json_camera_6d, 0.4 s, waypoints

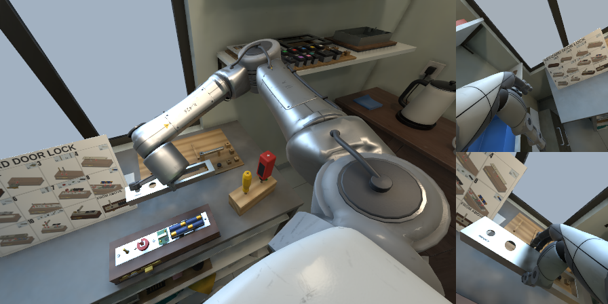R -199 97 619, -2 67 74, -41 -68 61, 51, tips 13 17 134, 26 84 135, 7 84 135, -11 46 60. L -619 229 51, 0 70 72, 63 56 -54, 104, tips 9 10 133, 25 -112 135, 7 -113 135, -11 -113 131. Base. Head -39 46. Camera 663, 0 -70 -72
{"right": {"position": [-0.199, 0.097, 0.619], "rotation": [-0.913, 0.287, -0.291, -0.408, -0.681, 0.608], "gripper": 0.051, "thumb": [0.013, 0.017, 0.134], "index": [0.026, 0.084, 0.135], "middle": [0.007, 0.084, 0.135], "ring": [-0.011, 0.046, 0.060]}, "left": {"position": [-0.619, 0.229, 0.051], "rotation": [0.779, -0.450, 0.437, 0.628, 0.559, -0.542], "gripper": 0.104, "thumb": [0.009, 0.010, 0.133], "index": [0.025, -0.112, 0.135], "middle": [0.007, -0.113, 0.135], "ring": [-0.011, -0.113, 0.131]}, "base": [0.000, 0.000, 0.000], "head": [-0.678, 0.800]}

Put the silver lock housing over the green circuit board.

{"right": {"position": [-0.179, 0.168, 0.542], "rotation": [-0.912, 0.292, -0.287, -0.409, -0.675, 0.614], "gripper": 0.036, "thumb": [0.016, 0.053, 0.124], "index": [0.024, 0.066, 0.132], "middle": [0.006, 0.067, 0.130], "ring": [-0.011, 0.046, 0.060]}, "left": {"position": [-0.619, 0.229, 0.051], "rotation": [0.779, -0.451, 0.437, 0.628, 0.560, -0.541], "gripper": 0.104, "thumb": [0.009, 0.010, 0.133], "index": [0.025, -0.112, 0.135], "middle": [0.007, -0.113, 0.135], "ring": [-0.011, -0.113, 0.131]}, "base": [0.000, 0.000, 0.000], "head": [-0.678, 0.800]}
